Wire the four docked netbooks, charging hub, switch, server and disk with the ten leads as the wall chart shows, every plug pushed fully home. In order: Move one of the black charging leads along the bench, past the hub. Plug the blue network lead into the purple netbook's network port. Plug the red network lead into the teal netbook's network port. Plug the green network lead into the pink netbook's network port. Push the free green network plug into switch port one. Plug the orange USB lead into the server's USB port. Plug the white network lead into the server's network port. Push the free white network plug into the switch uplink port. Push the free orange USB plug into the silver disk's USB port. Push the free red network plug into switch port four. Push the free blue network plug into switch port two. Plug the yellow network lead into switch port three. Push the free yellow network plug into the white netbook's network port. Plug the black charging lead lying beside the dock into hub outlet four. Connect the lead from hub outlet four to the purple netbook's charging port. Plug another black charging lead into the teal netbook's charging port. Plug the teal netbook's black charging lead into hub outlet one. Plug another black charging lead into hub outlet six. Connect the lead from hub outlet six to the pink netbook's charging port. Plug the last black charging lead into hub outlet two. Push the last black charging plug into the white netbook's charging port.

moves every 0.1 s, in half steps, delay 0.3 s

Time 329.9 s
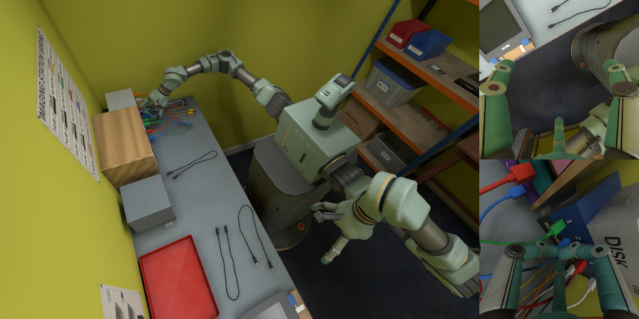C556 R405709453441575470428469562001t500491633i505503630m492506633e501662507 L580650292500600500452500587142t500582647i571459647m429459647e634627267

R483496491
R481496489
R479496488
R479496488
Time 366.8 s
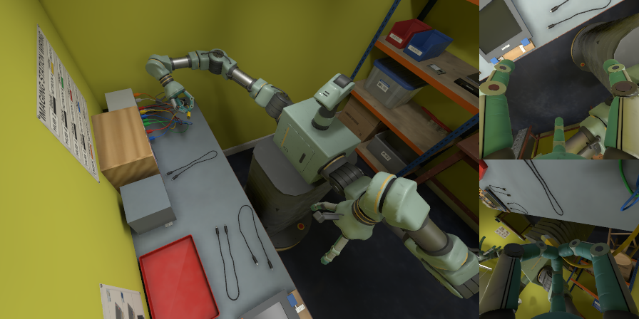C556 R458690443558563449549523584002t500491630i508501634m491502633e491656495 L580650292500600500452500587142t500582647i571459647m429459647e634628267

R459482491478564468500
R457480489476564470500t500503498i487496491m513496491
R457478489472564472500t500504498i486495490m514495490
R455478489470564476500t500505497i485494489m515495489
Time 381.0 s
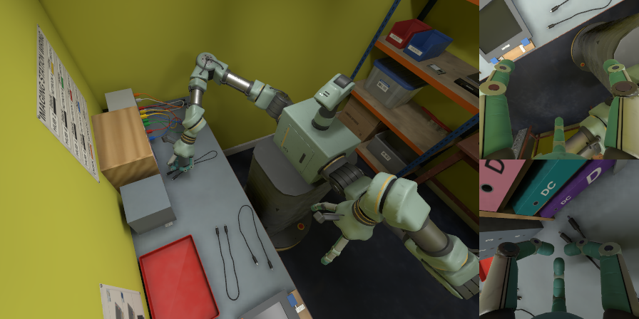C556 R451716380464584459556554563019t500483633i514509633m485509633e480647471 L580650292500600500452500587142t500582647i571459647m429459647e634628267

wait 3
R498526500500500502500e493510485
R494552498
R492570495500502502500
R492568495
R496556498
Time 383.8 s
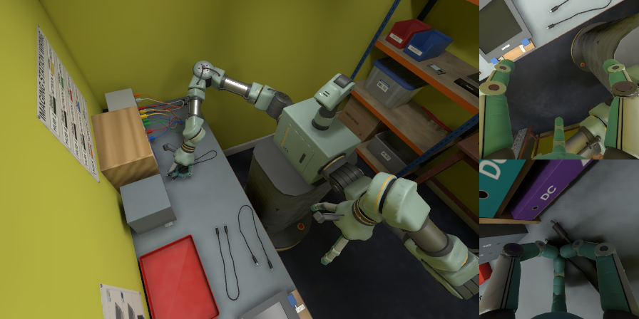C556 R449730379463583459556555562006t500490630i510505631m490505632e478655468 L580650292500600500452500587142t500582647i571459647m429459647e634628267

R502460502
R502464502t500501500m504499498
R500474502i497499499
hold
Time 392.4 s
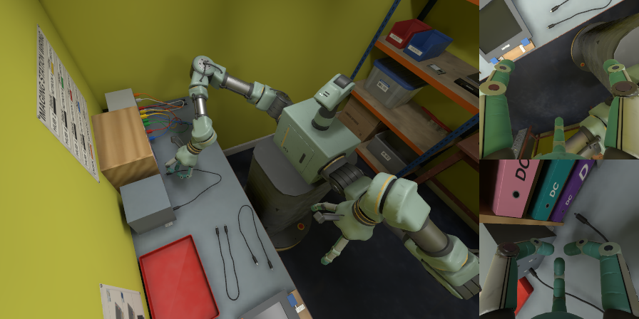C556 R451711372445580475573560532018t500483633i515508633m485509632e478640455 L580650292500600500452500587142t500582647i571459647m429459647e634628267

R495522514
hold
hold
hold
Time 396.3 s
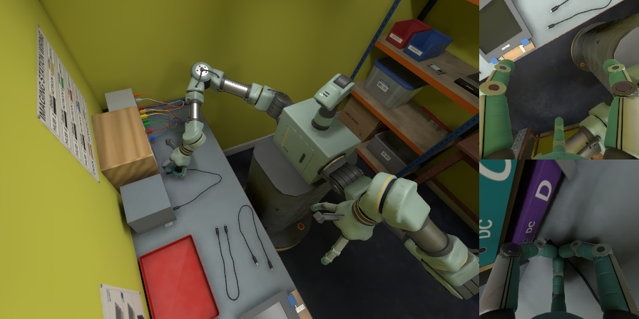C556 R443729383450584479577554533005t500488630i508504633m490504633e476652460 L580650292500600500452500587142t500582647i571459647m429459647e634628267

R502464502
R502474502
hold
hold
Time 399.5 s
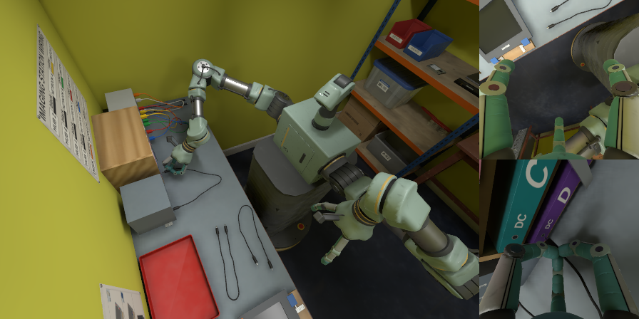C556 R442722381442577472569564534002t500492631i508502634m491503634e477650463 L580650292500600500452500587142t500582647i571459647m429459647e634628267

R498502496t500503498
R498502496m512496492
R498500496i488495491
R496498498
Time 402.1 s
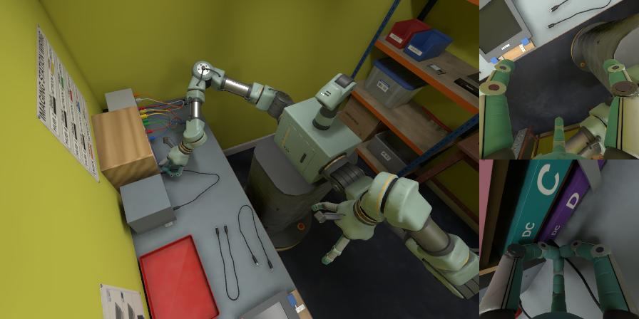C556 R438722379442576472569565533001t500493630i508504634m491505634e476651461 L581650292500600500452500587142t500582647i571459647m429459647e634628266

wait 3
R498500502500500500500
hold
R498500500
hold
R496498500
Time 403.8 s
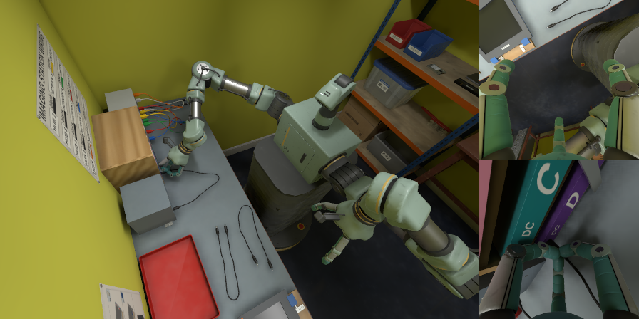C556 R439722379442577472569564533001t500493630i508504634m491504634e476651461 L581650292500600500452500587142t500582647i571459647m429459647e634628266

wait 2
R496498500t500502499i489494492m511495492
R502498502t500497500i496498495m505499495
R502498504t500492502i504503498m497503498
R506494506t500490502i507505499m494505499
R519478517t500490503i507505500m494505500
R536458531500504500500t500494502
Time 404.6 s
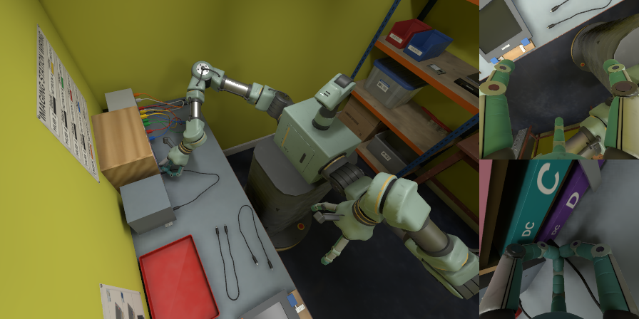C556 R438722379442577472569564533002t500492630i508504633m491504633e476651461 L580650292500600500452500587142t500582647i571459647m429459647e634628266

R549442548500514500500t500498501i502501500m499501500
R558438560500528498500t500501500e520452524
R559438572500544498500e521444516
R560440587500556496500e523440512
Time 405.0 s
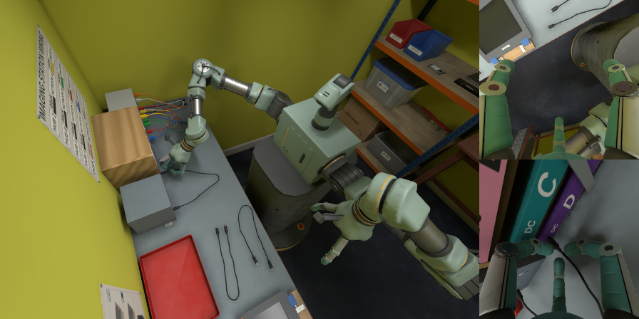C556 R441719382441576473569565532020t500482633i515509632m485509632e477650463 L580650292500600500452500587142t500582647i571459647m429459647e634628266

R555444598502564496500
R552450608502570496500
R546458612502574496500
R542464611500576496500
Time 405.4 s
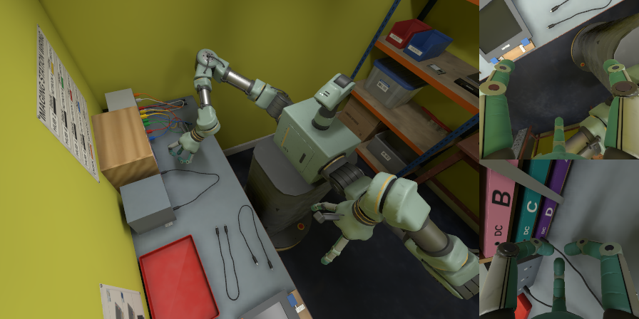C556 R451709394438577487576564514019t500483632i515509632m485509632e481641468 L580650292500600500452500587142t500582647i571459647m429459647e634628266

R538466609500578496500
R534470607500578496500
R531472604500578496500
R527474604500576498500
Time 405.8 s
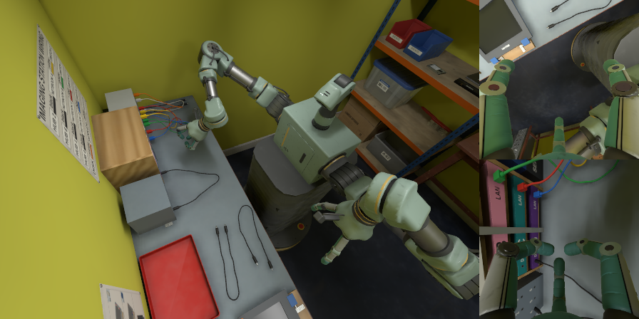C556 R458702413439578512577562483019t500483632i515509632m485509632e485634471 L580650292500600500452500587142t500582647i571459647m429459647e634628266

R519478604500576498500
R511480603500576498500
R503486604498576496500
R495490604498576498500
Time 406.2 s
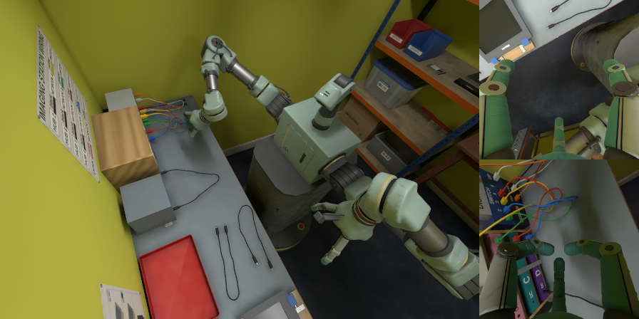C556 R463698430451579536563561452019t500483632i515509632m485509632e488631476 L580650292500600500452500587142t500582647i571459647m429459647e634628266

R486494605498576498500
R478498605498576498500
R470502606498576500500
R466506606498574500500
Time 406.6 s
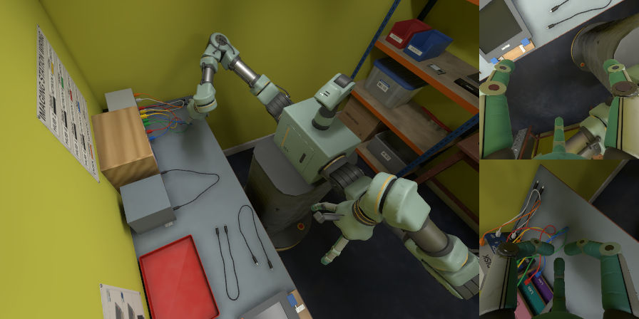C556 R464696448471581552539559429019t500483632i515509632m485509632e492632484 L580650292500600500452500587142t500582647i571459647m429459647e634628266

R462508610498574500500
R460510611498574500500
R456514613498574502500
R454522613500572502500
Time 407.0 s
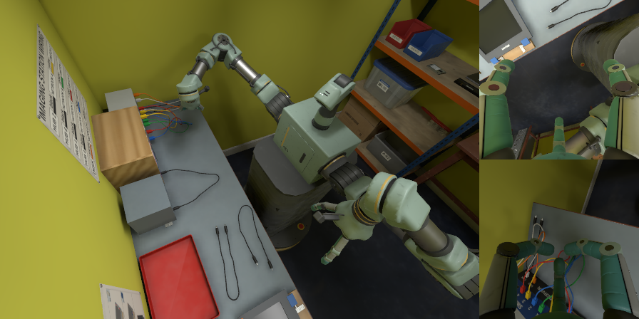C556 R460697465496582557506557418019t500483632i515509632m485509632e496635491 L580650292500600500452500587142t500582647i571459647m429459647e634628266

R452532607500568502500
R451542599500562502500
R454550585500554502500
R457556569500548502500
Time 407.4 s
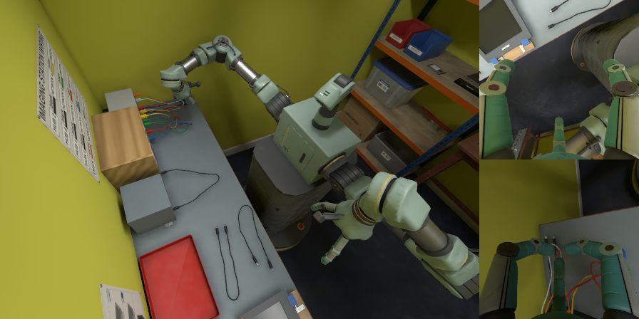C556 R454699481517583554476556421019t500483632i515509632m485509632e496640495 L580650292500600500452500587142t500582647i571459647m429459647e634628266

R462556553500538502500
R469552540500530504500
R476542526500518504500
R483530519500510502500
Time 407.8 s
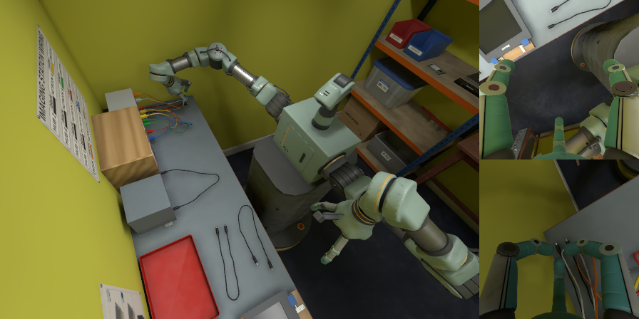C556 R445708496535583543449556435019t500483632i515509632m485509632e492647493 L580650292500600500452500587142t500582647i571459647m429459647e634628266

R491516511
hold
hold
R502498500
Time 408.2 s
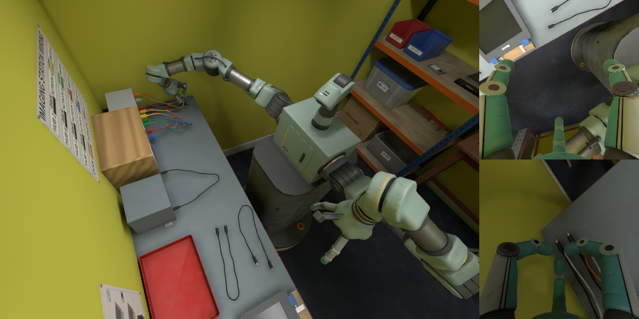C556 R441715501539583539442555440019t500483632i515509632m485509632e487653488 L580650292500600500452500587142t500582647i571459647m429459647e634628266

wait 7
R504496498
R504496496
hold
hold
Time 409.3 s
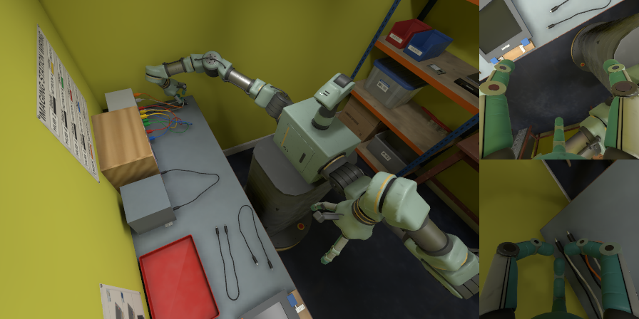C556 R441716501539583539441555441019t500483632i515509632m485509632e487654487 L580650292500600500452500587142t500582647i571459647m429459647e634628266

hold
R518518505500506502500
R531540508500512502500t500502499i497498498m503498498
R537556511500514502500t500501500i500501500m500499500
R531558508498512502500t500502499i498499499m502499499
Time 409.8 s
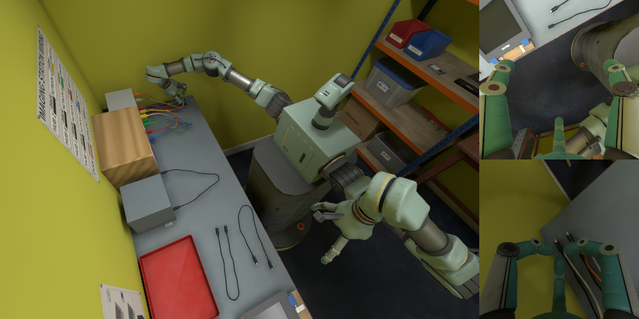C556 R441716501539583539441555441019t500483632i515509632m485509632e487654488 L580650292500600500452500587142t500582647i571459647m429459647e634628266

R520548505t500503498i496498498m503498498
R512538501t500500501i500500501m500500501
R506522498500502500500
Rm498501502
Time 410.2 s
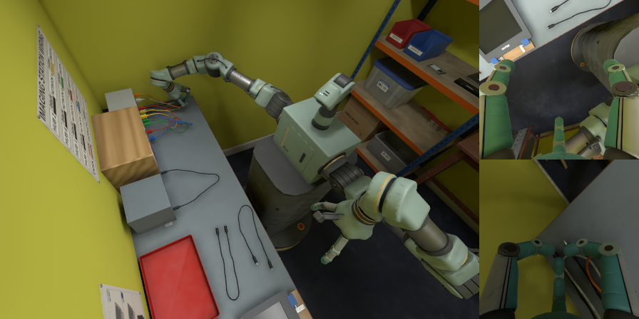C556 R445724502541584537437555445016t500484632i514508632m486508632e489658493 L580650292500600500452500587142t500582647i571459647m429459647e634628266

Rt500499500
Rt500504500i497498501m502500502
Rt500505500i496498500m503500501
Rt500505500i496497500m504499501
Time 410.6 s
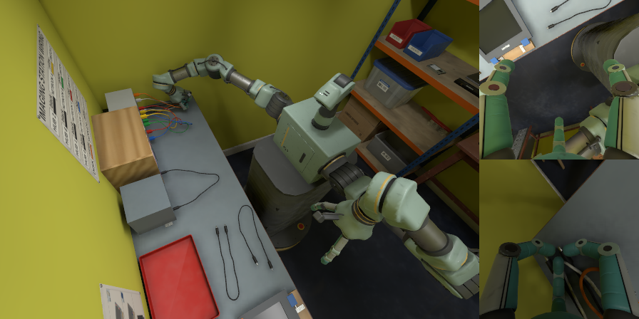C556 R446729502541584536436554446014t500485633i513508632m487506631e489661493 L580650292500600500452500587142t500582647i571459647m429459647e634628266

Rt500501499i497498498m503500499
Rt500503497i493496495m506499497
Rt500503498m506499497
hold
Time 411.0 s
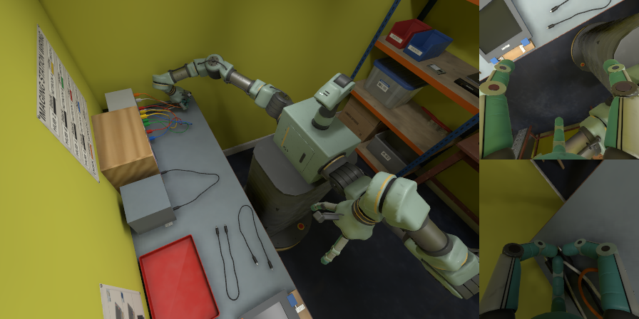C556 R446729502541584536436554446010t500489633i513507634m488505632e489661493 L580650292500600500452500587142t500582647i571459647m429459647e634628266

Rt500501500
hold
Rm506500498
hold
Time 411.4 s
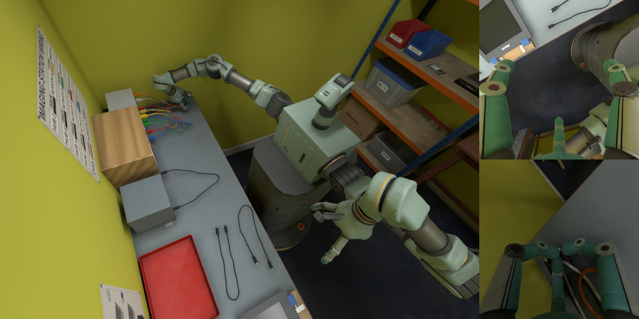C556 R447730502541584536436554446007t500492630i513506634m488503632e489661493 L580650292500600500452500587142t500582647i571459647m429459647e634628266

Ri492497496
R504496500
R514496505
R527496510
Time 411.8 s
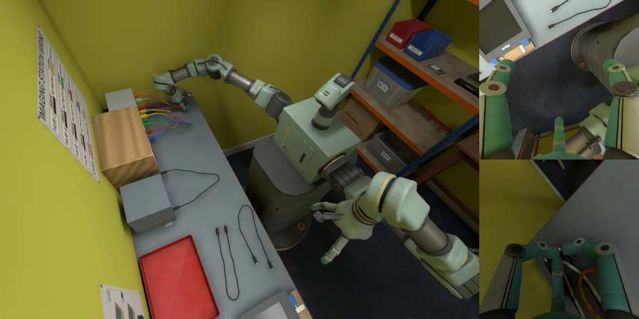C556 R447730502541584536436554446007t500492631i513505634m488503632e489661493 L580650292500600500452500587142t500582647i571459647m429459647e634628266

R541496513m507500497
R549496516
R547496513
R537498511t500501500i492497495e530514534
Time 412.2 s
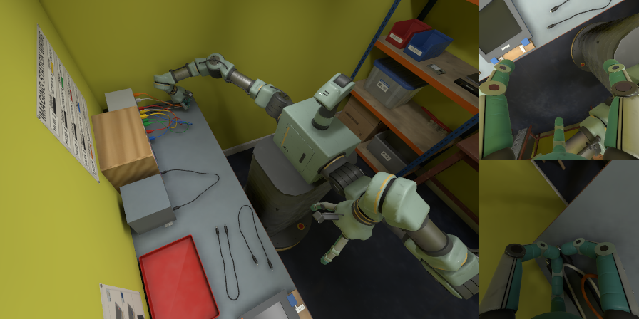C556 R449730503541584536436554446007t500492631i513505634m488503632e491661495 L580650292500600500452500587142t500582647i571459647m429459647e634628266

R524498506
Rm506500498
R506496500t500498501i494499496m503501499
Rt500493501i499501497m499504499
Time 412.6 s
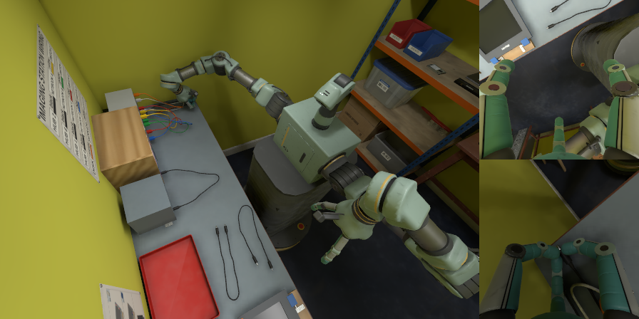C556 R455729505541584536436554445006t500493631i513505635m489502632e497662502 L580650292500600500452500587142t500582647i571459647m429459647e634628266

Rt500491502i502503498m496505500
Rt500493501m497505500
Rm498505501
R502494500m499502500
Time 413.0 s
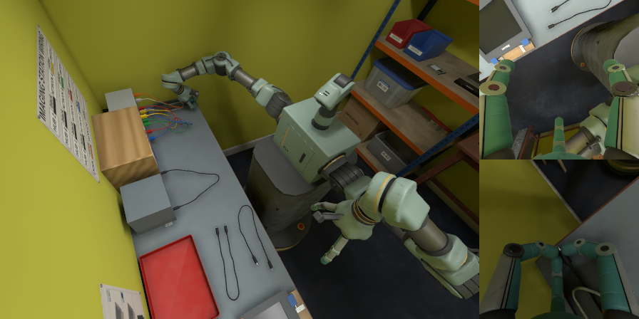C556 R456730505541584536436554445008t500490631i512506634m488503632e498663504 L580650292500600500452500587142t500582647i571459647m429459647e634628266

R498482498m500501500
R492470495
R483462491
R475460488
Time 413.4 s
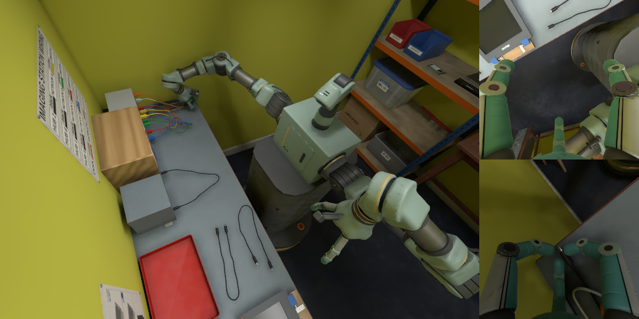C556 R456729506541584536436554446018t500483632i514508632m485509632e498663504 L580650292500600500452500587142t500582647i571459647m429459647e634628266

R473466486
R477476488
R484486493
hold
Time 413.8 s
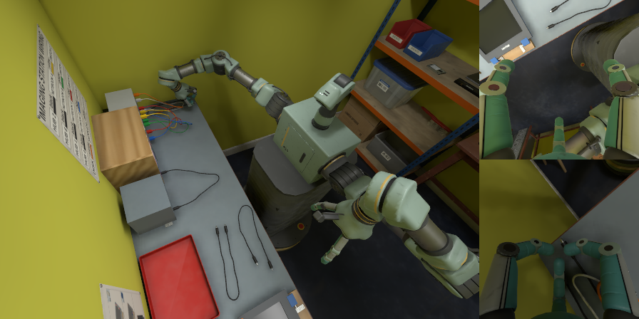C556 R453724504541584535436554445018t500483632i515508632m485509632e496660502 L580650292500600500452500587142t500582647i571459647m429459647e634628266

hold
hold
hold
hold
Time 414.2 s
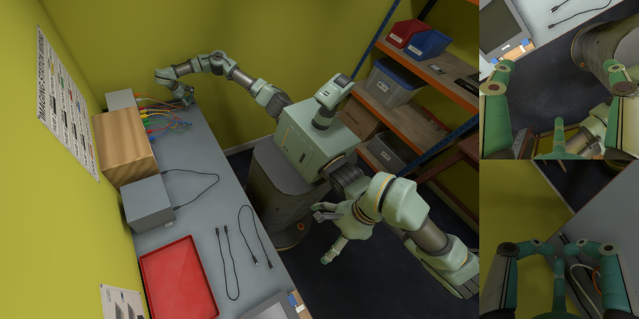C556 R450722503541584536436554445018t500483632i515508632m485509632e493659498 L580650292500600500452500587142t500582647i571459647m429459647e634628266

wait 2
R504512498500506500500
R506528496500510500500
R506538496500512500500
R504538498
R504532498
R502524500
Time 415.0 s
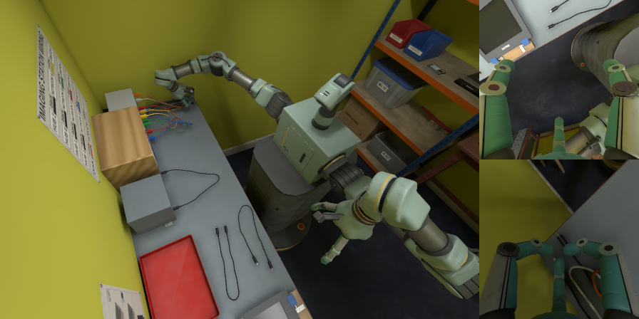C556 R451725503543584534435555448018t500483632i515508632m485509632e493660498 L580650292500600500452500587142t500582647i571459647m429459647e634628266

R502514500
hold
Rm500501501
Ri500502501m500502501
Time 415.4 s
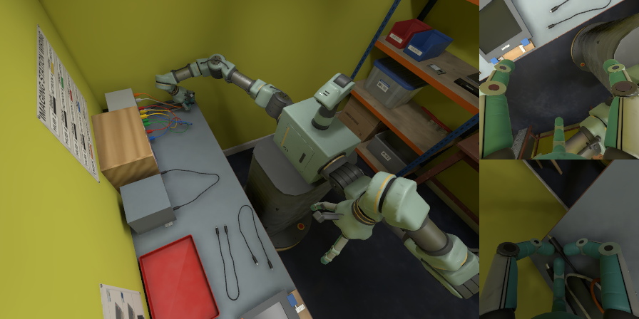C556 R451730503544584533433555449018t500483632i515508632m485508632e492663497 L580650292500600500452500587142t500582647i571459647m429459647e634628266

Ri500503501
Rt500505500i496500501m504500501
hold
Rt500502500i495499500m505499500
R504504502t500499500i495498500m505498500
Ri495498500m505498500
